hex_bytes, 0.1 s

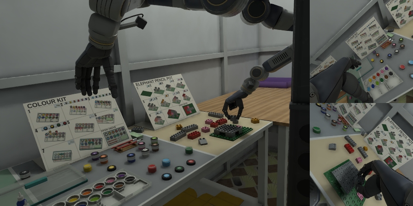R 357 339 1114, 0 100 0, -88 0 47, 24, tips 15 29 124, 24 67 125, 5 68 125, -10 43 56, -22 42 51. L -149 91 629, 0 100 0, 66 0 -75, 96, tips 15 12 123, 21 -106 124, 4 -106 125, -13 -107 122, -28 -104 102. Base. Camera 422, -2 21 98, 100 9 0

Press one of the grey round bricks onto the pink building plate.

7457F082A7F980B932E90800800800800800800800800800800800800800800800800800800800800800000800800800800800800800800800800800800800800800800800800
